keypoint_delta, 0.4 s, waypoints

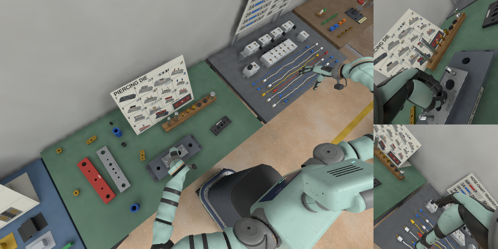R 636 660 497, 0 100 0, -60 0 80, 81, tips 13 -10 103, 20 89 104, 5 90 105. L 10 928 178, -1 100 0, 29 0 -96, 13, tips 12 -26 104, 20 -51 105, 6 -51 105. Base. Camera 1844, 8 93 36, 100 -8 0

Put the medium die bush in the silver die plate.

R500500501500501499500501499t500500500i500500500m500500500 L500506500496500512504500488t501489497i499505498m500505498 B500499500
